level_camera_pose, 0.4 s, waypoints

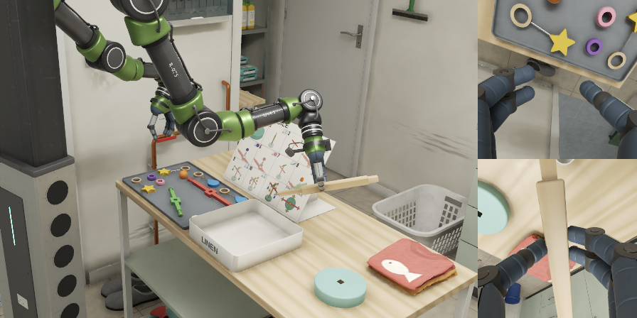R 266 734 1513, 24 97 -3, 5 2 100, 16, tips 0 -17 144, 12 16 146, -12 16 146. L -268 799 2040, 0 100 0, -60 0 -80, 45, tips 0 32 145, 12 -30 146, -12 -30 146. Base. Camera 964, 1 40 92, 100 -3 0
R566684628524597497505502600016t500500500i500500500m500500500 L433700760500600500440500420045t500500500i500500500m500500500 B500500500

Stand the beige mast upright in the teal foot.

R568684616513592462467540586001t500517493i500483493m500483493
